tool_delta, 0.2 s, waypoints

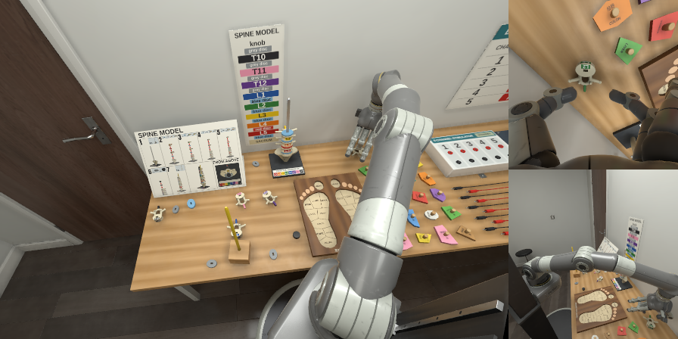R 423 770 757, -7 100 -5, -50 -8 -86, 54, tips 0 -40 163, 30 125 157, 0 38 165, -30 125 157. Base. Camera 858, -6 77 63, 100 8 0

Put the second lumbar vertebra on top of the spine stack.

R518488519501503503499t500500500i500499500m500500500r500499500 B500500499
